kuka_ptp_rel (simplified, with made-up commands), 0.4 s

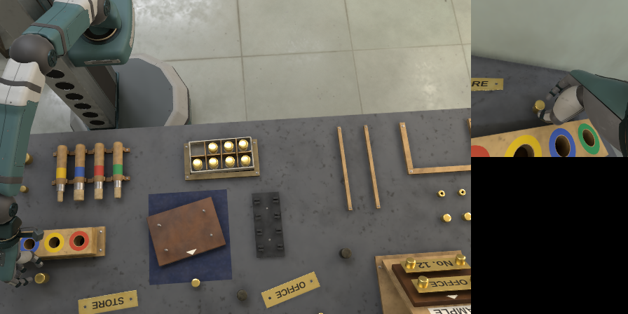R joints 102 48 55 37 27, -72 -754 71, 25 -16 -96, -55 -83 0, 15, tips 15 26 124, 15 69 126, 7 43 74. Torso joints 477. Base. Camera 436 -795 1207, 2 27 -96, 100 -6 1

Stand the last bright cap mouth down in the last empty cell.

PTP_REL {A1 -0.10, A2 4.44, A3 -4.94, A4 0.56, A5 -0.33}
GRIP(23.6)
SET_thumb({thumb_x 0.9, thumb_y -6.2, thumb_z 0.0})
SET_index({index_x 0.0, index_y 5.7, index_z 0.1})
